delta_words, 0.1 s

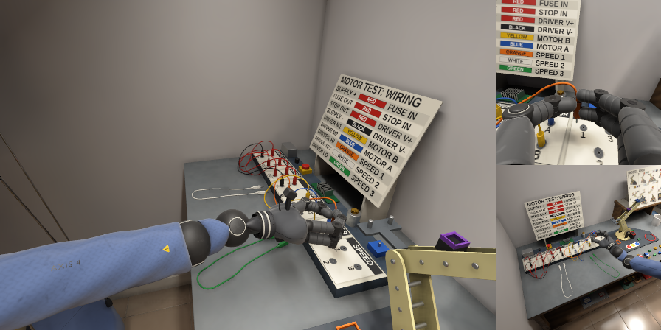R 213 409 495, 94 15 31, 32 -2 -95, 1, tips 0 -14 159, 15 6 162, -15 12 160. Base. Camera 538, 0 47 88, 100 0 0

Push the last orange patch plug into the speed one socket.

R right 16 down 20 near 12 tipaway 2 ccw 10 tipright 6 close 1t500513492i500487492m500489494 B500500500
